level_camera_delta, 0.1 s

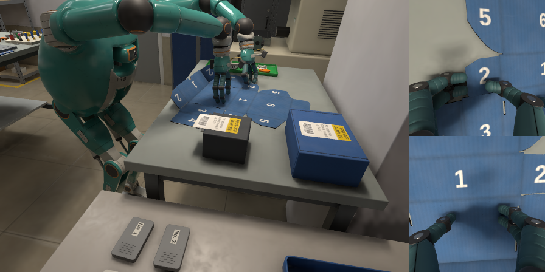R 88 376 884, 12 99 -8, -37 -3 -93, 76, tips 0 -47 145, 12 46 147, -12 46 147. L 211 388 1033, 17 94 -31, -48 -19 -86, 27, tips 0 21 129, 12 -23 131, -12 -22 131. Base. Camera 1246, 2 54 84, 100 -3 0

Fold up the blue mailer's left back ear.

R498519497500499501485t500502501i500500500m500496502 L505499497493474502496t500500500i500506498m500501500 B500500500
